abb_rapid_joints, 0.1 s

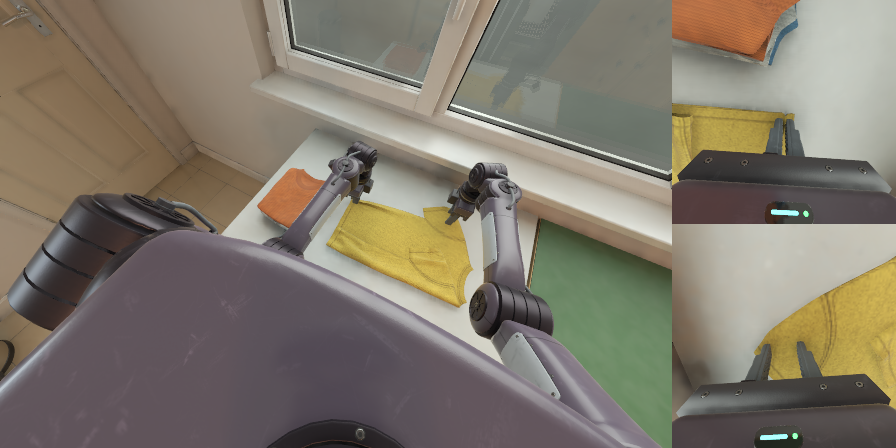R joints 42 -5 -8 43 -17 -85 -67, 632 -119 20, 0 0 -100, -100 -6 0, 36. L joints 17 -1 -2 78 -6 -95 -78, 540 193 14, 0 0 -100, 100 6 0, 4. Torso joints 750. Base. Camera 111 32 682, 41 23 -88, 49 -87 0
T_ROB_R: MoveAbsJ [41.6,-5.0,-7.6,43.5,-17.1,-85.0,-67.1], vmax, fine, tool0;
T_ROB_R: g_MoveTo 36.0;
T_ROB_L: MoveAbsJ [17.1,-1.3,-2.3,78.4,-5.6,-95.4,-78.1], vmax, fine, tool0;
T_ROB_L: g_MoveTo 4.1;
Set_torso [750.2];
Set_base [0.0,0.0,0.0];

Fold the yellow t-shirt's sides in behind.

T_ROB_R: MoveAbsJ [42.1,-5.1,-8.0,42.2,-16.8,-84.0,-67.2], vmax, fine, tool0;
T_ROB_L: MoveAbsJ [17.1,-1.3,-2.3,77.9,-5.6,-94.9,-78.1], vmax, fine, tool0;
T_ROB_L: g_MoveTo 5.3;
Set_base [0.1,0.1,0.0];
